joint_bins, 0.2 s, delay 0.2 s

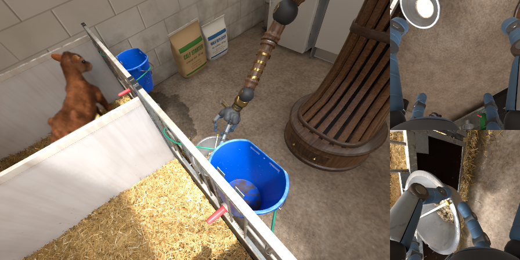R joints 36 31 -80 39 -12 -25 -78, 783 -331 549, 63 -16 -76, -52 63 -57, 23, tips 0 -22 179, 146 0 158, 0 21 178, -143 0 161. L joints 68 105 -119 60 118 -73 74, 660 780 1128, 0 0 -100, 0 -100 0, 195, tips 0 110 179, 110 0 179, 0 -110 179, -110 0 179. Torso joints 443. Camera 1152 253 1496, -22 -58 -78, -80 57 -20

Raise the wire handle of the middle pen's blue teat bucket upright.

159 115 125 155 145 119 88 34 128 128 128 128 128 128 128 128 128 129 128 128 128 128 128 127 128 128 128 255 128 128 128 128 128 128 128 128 128 128 128 128 128
